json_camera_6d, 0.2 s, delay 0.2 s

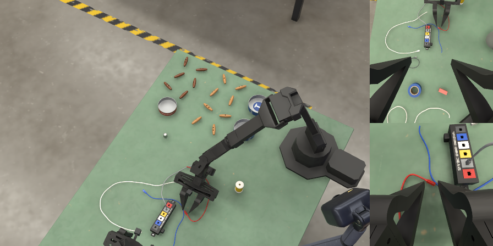R 9 289 1938, -31 86 40, -87 -42 24, 22. L -128 348 1664, 23 1 97, 88 43 -21, 66. Camera 1842, 0 -50 -87
{"right": {"position": [0.009, 0.289, 1.938], "rotation": [-0.375, 0.278, -0.884, -0.874, -0.423, 0.238], "gripper": 0.022}, "left": {"position": [-0.128, 0.348, 1.664], "rotation": [0.423, -0.901, -0.095, 0.876, 0.433, -0.211], "gripper": 0.066}}

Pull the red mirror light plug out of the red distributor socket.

{"right": {"position": [0.020, 0.255, 1.915], "rotation": [-0.374, 0.273, -0.886, -0.875, -0.420, 0.240], "gripper": 0.022}, "left": {"position": [-0.128, 0.348, 1.664], "rotation": [0.424, -0.901, -0.095, 0.876, 0.434, -0.210], "gripper": 0.066}}
